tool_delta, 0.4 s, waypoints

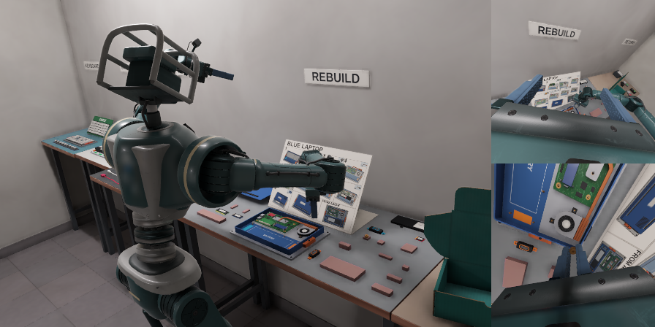R 169 725 1389, 0 100 1, 17 -1 99, 12. L -86 228 1527, 92 37 9, 15 -11 -98, 110. Base. Camera 811, -4 34 94, 99 11 0

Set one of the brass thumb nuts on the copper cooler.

R556531500501500403495 L500500500 B500500500
